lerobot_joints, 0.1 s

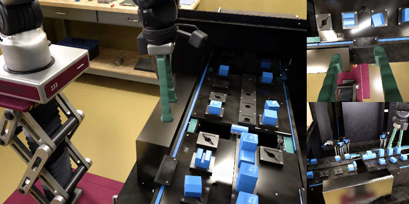R joints 20 33 -1 92 6 47 -32, 595 -183 371, 13 3 -99, 13 -99 -1, 62. Torso joints 331. Camera 714 -659 706, -26 79 -55, 95 31 0
{"j1.pos": 19.7, "j2.pos": 33.5, "j3.pos": -0.6, "j4.pos": 91.9, "j5.pos": 6.4, "j6.pos": 47.4, "j7.pos": -32.0, "grip.pos": 65, "t1.pos": 331.0}

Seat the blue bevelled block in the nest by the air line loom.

{"j1.pos": 23.8, "j2.pos": 39.1, "j3.pos": 1.7, "j4.pos": 88.3, "j5.pos": 7.8, "j6.pos": 43.2, "j7.pos": -37.5, "grip.pos": 65, "t1.pos": 331.0}
